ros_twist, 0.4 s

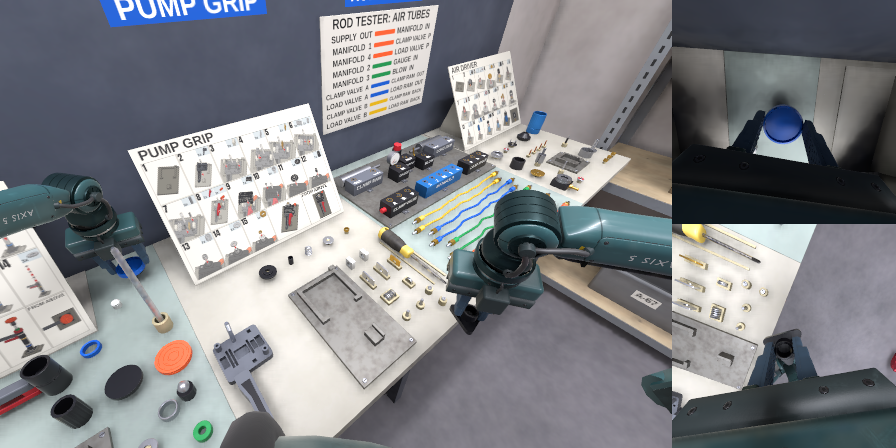R 340 -301 108, 12 -7 -99, -49 -87 0, 25. L 647 311 49, 19 5 -98, 26 -96 0, 52. Base. Camera 112 -20 536, 74 -18 -65, -23 -97 0

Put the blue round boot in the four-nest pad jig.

right_twist: {linear: {x: 0.000, y: 0.000, z: 0.000}, angular: {x: 0.00, y: 0.00, z: 0.00}}
right_gripper: {position: 0.014}
left_twist: {linear: {x: -0.046, y: 0.004, z: 0.201}, angular: {x: 0.00, y: 0.00, z: 0.00}}
left_gripper: {position: 0.042}
cmd_vel: {linear: {x: 0.000, y: 0.000}, angular: {z: 0.000}}
